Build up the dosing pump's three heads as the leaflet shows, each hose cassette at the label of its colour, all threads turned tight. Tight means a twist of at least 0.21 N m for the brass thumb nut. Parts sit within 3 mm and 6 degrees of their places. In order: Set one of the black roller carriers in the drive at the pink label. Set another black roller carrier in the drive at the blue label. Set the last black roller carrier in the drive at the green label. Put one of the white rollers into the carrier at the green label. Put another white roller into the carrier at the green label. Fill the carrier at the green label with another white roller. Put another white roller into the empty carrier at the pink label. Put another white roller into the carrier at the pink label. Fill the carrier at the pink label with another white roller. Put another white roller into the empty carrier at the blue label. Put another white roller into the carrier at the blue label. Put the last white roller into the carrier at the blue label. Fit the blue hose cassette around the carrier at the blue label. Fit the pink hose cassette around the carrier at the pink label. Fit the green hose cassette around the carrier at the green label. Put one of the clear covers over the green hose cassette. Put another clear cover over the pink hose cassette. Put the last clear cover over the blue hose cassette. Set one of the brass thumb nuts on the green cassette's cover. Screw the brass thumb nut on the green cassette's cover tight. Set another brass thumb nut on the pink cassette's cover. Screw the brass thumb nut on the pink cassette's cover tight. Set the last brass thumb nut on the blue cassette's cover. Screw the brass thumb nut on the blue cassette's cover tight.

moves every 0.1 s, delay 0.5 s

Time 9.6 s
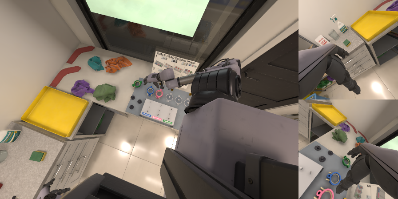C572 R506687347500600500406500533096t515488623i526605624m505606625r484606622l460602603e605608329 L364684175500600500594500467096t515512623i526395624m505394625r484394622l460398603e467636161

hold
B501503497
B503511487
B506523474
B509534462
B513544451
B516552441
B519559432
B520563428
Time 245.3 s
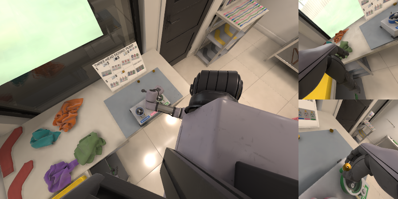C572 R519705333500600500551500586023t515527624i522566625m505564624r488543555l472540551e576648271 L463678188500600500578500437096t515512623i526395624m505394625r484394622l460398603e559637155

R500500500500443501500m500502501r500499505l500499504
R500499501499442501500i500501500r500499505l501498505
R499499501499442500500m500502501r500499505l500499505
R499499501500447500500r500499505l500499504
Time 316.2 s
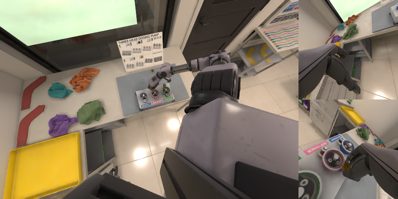C570 R512703351501600501409501459019t515531624i522566625m505563624r488541557l473539552e596607343 L462675193500600500578500437096t515512623i526395624m505394625r484394622l460398603e558635160

R499500499501556501500
R499500500501558501500t503514496m500494498
R499500500501558500500t502515496i499493499m500493498
R499500500500560500500t502512497i500495499m500495498
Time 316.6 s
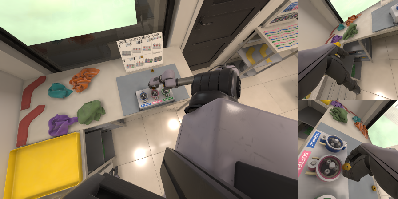C570 R512703351501600499402501519019t515530624i522565625m505563625r488543556l472540551e604616326 L462675193500600500578500437096t515512623i526395624m505394625r484394622l460398603e558635160

R499500500500559500500t500504499i500498499m500499499
R499500500501551499500t500500499i500501500m500501500
R499500500501513499500t500500499i500501500
R500500501500471499500t501500500i500501500m500501500
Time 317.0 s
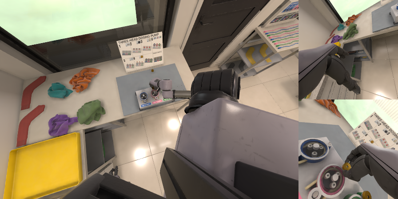C570 R512703351500600500441500581019t515530624i522566625m505563625r488543555l472540551e600631303 L462675192500600499578500437096t515512623i526395624m505394625r484394622l460398603e558635161

R502500501500448500500t501500500i500501500
R500500500500442501500t500498500i500503500m500503500
R499499500500442501500t499496500i500504500m500504500
R500499500500441501500i500503500
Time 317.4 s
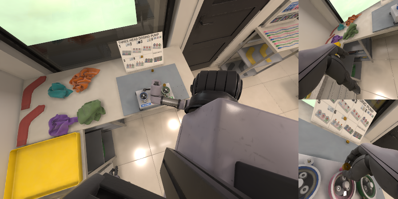C570 R512703350499600500518501598021t514529624i522566625m505564625r488543555l472540551e581644290 L462675192500600499578500437096t515512623i526395624m505394625r484394622l460398603e558635161

R500499500499443501500t500497500i500501500m500502500r500499503l500499502
R500499500499445501500m500502500r500499505l500498505
R499499500499451501500r500499505l501498505
R500499501499457501500r500499506l500499505
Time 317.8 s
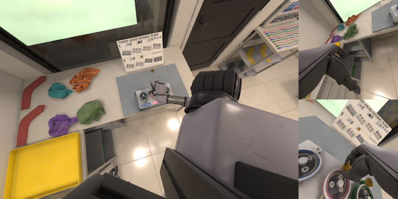C570 R511703350501600500462500593025t515527624i522568625m505566625r488543555l472540551e594636297 L462675192500600500578500437096t515512623i526395624m505394625r484394622l460398603e558635160

R500500500499459500500r500499505l500500504
R500500501500459500500r500499504
R499499500499459500500
R499499500499457500500
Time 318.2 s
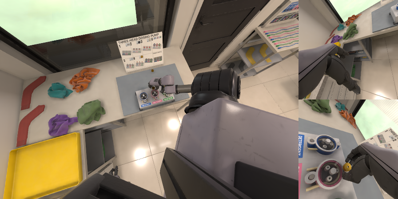C570 R512703350501600500406501535032t515523624i523571625m505570625r488542558l473539553e604620319 L462675193500600500578500437096t515512623i526395624m505394625r484394622l460398603e558635160

R499498500499451500500
R499499499499444500500t500501501i500500501m500499501
R499499499499441499500t500504501i500497501m500496501
R499499499499441499500i500496500
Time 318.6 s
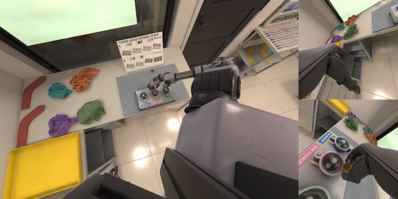C570 R512703351500600501403501476033t515523624i523571625m505571625r489541565l473538559e599609338 L462675193500600500578500437096t515512623i526395624m505394625r484394622l460398603e558635160

R500500499499442499500t500506500i499494500m500494500
R499499499499453499500t500503500i499494500m500494500
R499499499499492498500t500500499i500495500m500494500
R500500500500533498500i500499499m500494499
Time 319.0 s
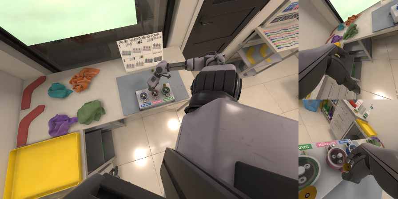C570 R512703351499600502440501420033t515523624i523571625m505570625r489540566l473538559e588613344 L462675193500600500578500437096t515512623i526395624m505394625r484394622l460398603e558635160

R502500501500553499500t500512497i500496499m500497498
R501499500500557500500t502524493i499490497m500492495r500500497l500500498
R500499500500558500500t505533488i499485495m500486492
R501500500500557500500t506533487i499484494m500484492r500500497l500500497
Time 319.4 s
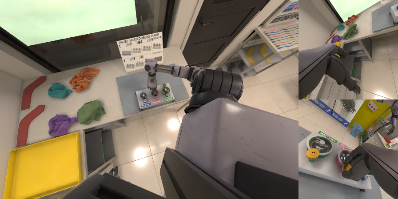C570 R511703350498600500515500401023t515527625i522565626m505564626r489540566l473538559e571629337 L462675192500600499578500437096t515512623i526395624m505394625r484394622l460398603e558635161

R501500500500553501500r500500497
R501500500500546501500l500500498
R500500500500544501500t508531487r500500497l500500498
R500499499500543501500r500501497l500500498
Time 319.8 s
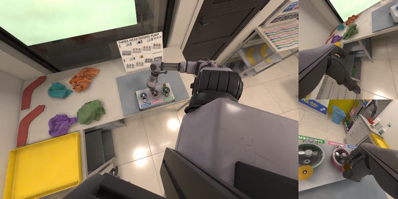C570 R511703351500600501457501410020t513528624i522563625m505562625r489540565l473538559e583617343 L462675193500600500578500437096t515512623i526395624m505394625r484394622l460398603e558635160

R500499499500542501500
R500499499500544501500t508531487i499483494r500501498l500501498
R500499499501547500500
R500499499501543500500
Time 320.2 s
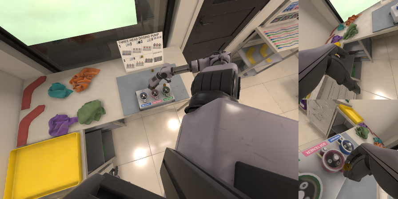C570 R512703351501600501407501463018t512530624i522563625m505562625r489540561l473538556e596608342 L462675193500600500578500437096t515512623i526395624m505394625r484394622l460398603e558635160

R500499500501526501500t509531488m500483492r500501499l500501498
hold
Rt512531487r500501499l500501499
hold
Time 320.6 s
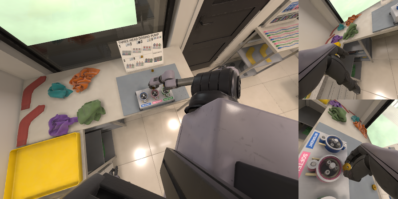C570 R512703351501600499402501522018t512530624i522563625m505562625r488541558l473538553e604617325 L462675193500600500578500437096t515512623i526395624m505394625r484394622l460398603e558635160

hold
hold
R500499500500514500500
R500499500500526500500t512532487
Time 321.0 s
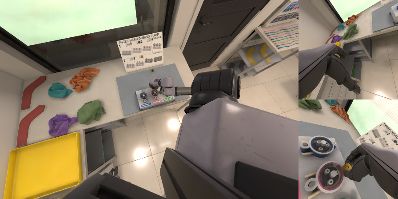C570 R511703350500600500418500557018t511530624i522563625m505563625r488542556l472540551e604625312 L462675192500600500578500437096t515512623i526395624m505394625r484394622l460398603e558635160

R500499499500532500500
R500499499500531500500
R500499499500521500500
hold
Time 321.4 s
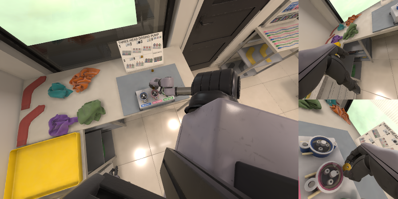C570 R511703350500600500418500557018t512530624i522563625m505563625r488543556l472540551e604625312 L462675193500600500578500437096t515512623i526395624m505394625r484394622l460398603e558635160

hold
R502500500500501499500t505530487m500481491
hold
hold
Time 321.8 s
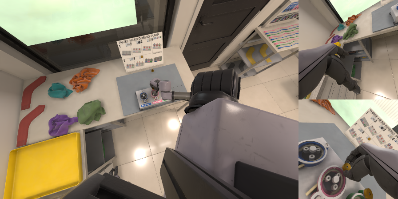C570 R512703351500600500446500584018t512530624i522563625m505563625r488543556l472540551e599632301 L462675193500600500578500437096t515512623i526395624m505394625r484394622l460398603e558635160

hold
R502500500500518500500
R502500500500536500500t503530487
R502500500500544499500
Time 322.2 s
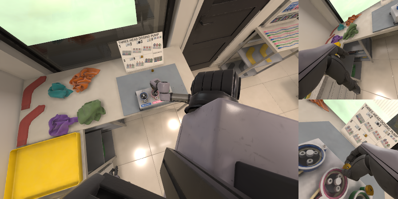C570 R511703350500600500451500587017t519531624i522562625m505563626r488543556l472540551e597634299 L462675193500600500578500437096t515512623i526395624m505394625r484394622l460398603e558635160

R503500501500542498500i499486495m500479490
R504500500500529498500
Rt506529488i499488495m500478488
hold
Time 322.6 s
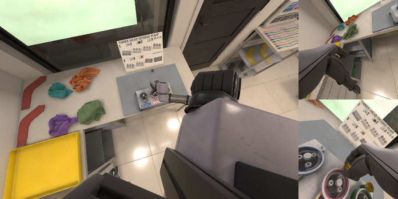C570 R511703350499600500466500594018t518530624i522562625m505564626r488543556l472540551e595635297 L462675192500600500578500437096t515512623i526395624m505394625r484394622l460398603e558635160

Rt503527489i499490496m500477488
hold
hold
Rt501514495i500495498m500488495
